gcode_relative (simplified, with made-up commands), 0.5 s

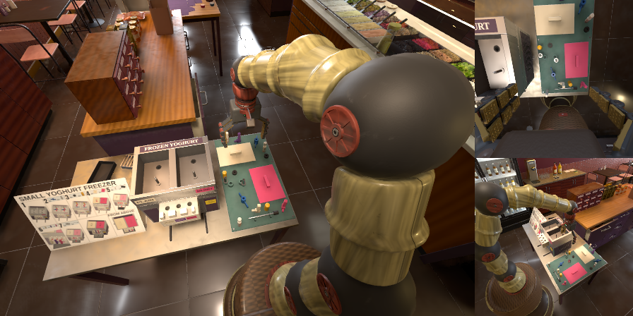R 530 48 418, 0 0 -100, 0 -100 0, 132. Base. Camera 48 177 1002, 57 -12 -81, -21 -98 0

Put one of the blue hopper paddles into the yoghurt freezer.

G91 G1 X0.1 Y-0.1 Z-51.0
